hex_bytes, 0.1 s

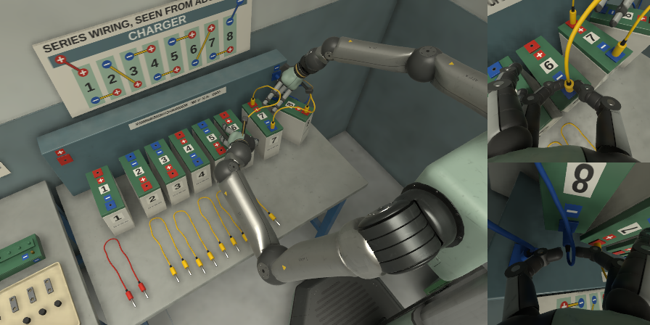R 143 973 1027, -54 82 20, -31 3 -95, 15, tips 0 -18 129, 23 102 129, 0 15 131, -23 102 129. L 23 986 800, 8 60 79, 98 12 -18, 9, tips 0 15 144, 23 -77 145, 0 -12 146, -23 -78 145. Base. Camera 1918, 2 82 57, 100 -2 0

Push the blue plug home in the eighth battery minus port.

800800800800800800EFE80080E802800800800800800800800800800800800800800800800FFF800800800800800800800800800800800800800800800
